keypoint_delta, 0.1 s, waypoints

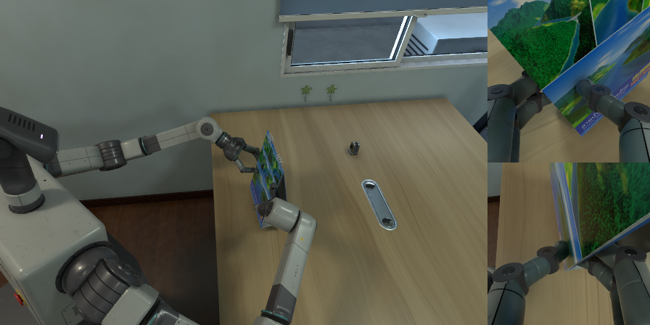R 78 904 633, -9 76 65, 100 6 7, 0, tips 0 -7 144, 12 9 146, -12 9 146. L 51 873 791, 78 54 -30, -48 22 -85, 16, tips 0 17 144, 12 -16 146, -12 -17 146. Camera 1059, 0 73 68, 100 0 0

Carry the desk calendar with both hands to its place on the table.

R517501570493499499493499501t500519488i500483492m500482491 L498503562513496522496503498t500494497i500505498m500506498
